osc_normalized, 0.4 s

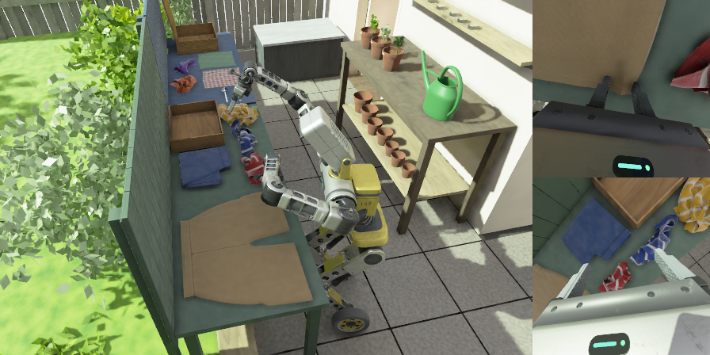R 507 -422 1144, 40 -14 -91, -34 -94 0, 110. L 327 -123 814, 0 0 -100, 21 -98 0, 38. Base. Camera 323 1229 2112, 2 -75 -66, -100 0 -3

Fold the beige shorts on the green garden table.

[0.000, 0.000, 0.000, 0.000, 0.000, 0.000, -1.00, -0.004, 0.041, 0.001, 0.000, 0.000, 0.000, 0.54, 0.000, 0.000, 0.000]
